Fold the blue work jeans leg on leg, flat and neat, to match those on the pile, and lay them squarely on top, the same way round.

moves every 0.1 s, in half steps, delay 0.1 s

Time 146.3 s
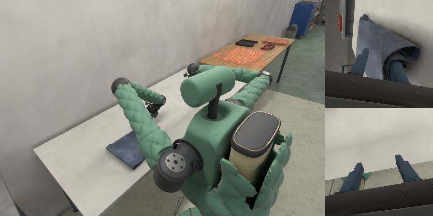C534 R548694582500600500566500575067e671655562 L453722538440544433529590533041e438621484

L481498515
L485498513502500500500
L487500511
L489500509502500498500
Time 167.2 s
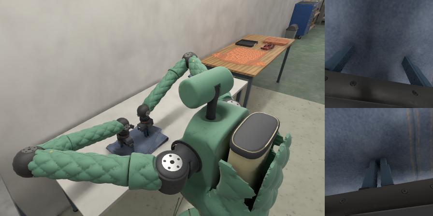C534 R460733511501600500567500575008e544622586 L430734477500600500575500433103e367640375

hold
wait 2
R502502498
R506502494500506502500 L500504500500504500500
R513502491500512502500 L498504502500512500500
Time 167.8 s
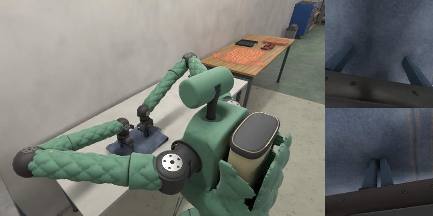C534 R460734511501600500567500574008e544623586 L430734477500600500574500433103e367640375

R517502487500516500500 L498502504500516500500
R519502483500518500500 L498502506500518500500
R521502479500522500500 L495504508500522502500
R521502479500524500500 L497504510500524502500
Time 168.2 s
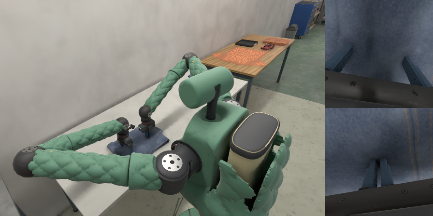C534 R463734508500600500576500565008e545623586 L429734478501600500566499425103e367640376

R524504478500524498500 L497502512500526500500
R524504476500526498500 L497502512500528500500
R524502474500528500500 L499504514502528500500
R526502472498530500500 L501504514502530500500
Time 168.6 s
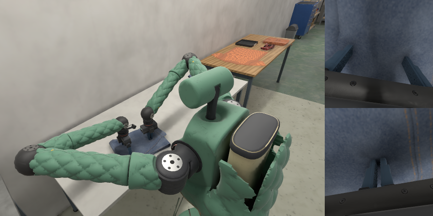C534 R467734504500600501586500550008e544624586 L428734481501600499551499414103e367640378

R526504470498530500500 L503502516500532502500
R524504470500530498500 L503502518500532502500
R522504467500532498500 L503504518502532500500
R520504467498532500500 L505504518502532500500
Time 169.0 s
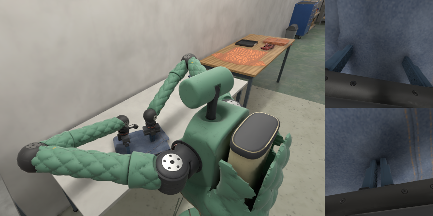C534 R471734498500600501595500530008e543625586 L429734484500600499531499405103e367640381

R520504465498534500500 L509502519500534500500
R520502465498534500500 L511502521500534500500
R518502465500532500500 L511504521502534500500
R518504465500534500500 L515504521502534500500
